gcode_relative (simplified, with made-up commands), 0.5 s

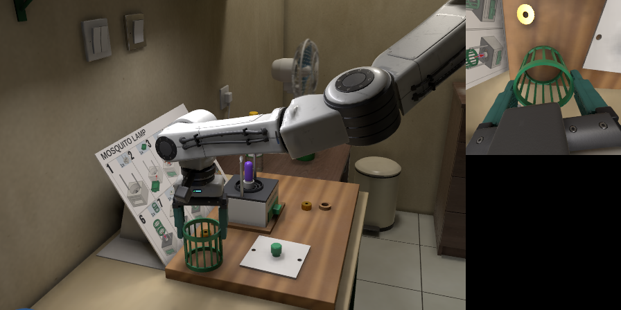R 883 -43 864, 0 0 -100, -99 15 0, 81. Base. Camera 857 765 1359, -5 -93 -37, -100 6 -3

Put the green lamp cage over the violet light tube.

G91 G1 X-0.8 Y-0.1 Z42.5 A0.0 B0.0 C0.0 S77.2
